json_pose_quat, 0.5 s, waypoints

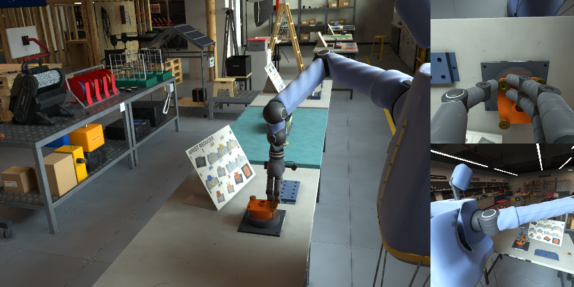R 539 -330 102, 0 0 -100, 6 100 0, 14, tips 0 -19 176, 15 16 177, -15 18 178. Base. Camera 282 1134 871, 31 -89 -33, -95 -31 -5
{"arm": {"position": [0.539, -0.330, 0.102], "rotation": [0.002, 0.031, 1.000, 0.001], "gripper": 0.014, "thumb": [0.000, -0.019, 0.176], "index": [0.015, 0.016, 0.177], "middle": [-0.015, 0.018, 0.178]}, "base": [0.000, 0.000, 0.000]}

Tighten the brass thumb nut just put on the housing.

{"arm": {"position": [0.540, -0.329, 0.103], "rotation": [-0.001, 0.475, 0.880, 0.005], "gripper": 0.000, "thumb": [0.000, -0.012, 0.173], "index": [0.015, 0.013, 0.176], "middle": [-0.015, 0.011, 0.175]}}
